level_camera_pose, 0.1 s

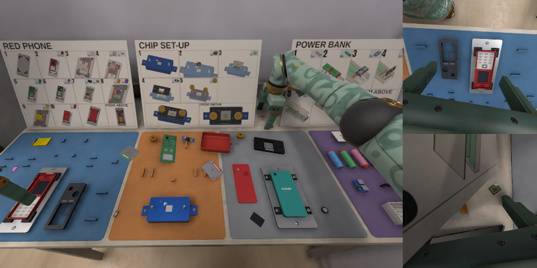R 253 438 496, -4 100 0, 0 0 -100, 108. L -409 328 132, 0 100 -1, -99 0 17, 110. Base. Head 0 48. Camera 448, 0 74 67, 100 0 0
R563610374496600500500500400108 L398582283500600499401500517110 B500500500 E500500

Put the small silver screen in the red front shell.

R563610374496600500499500400105
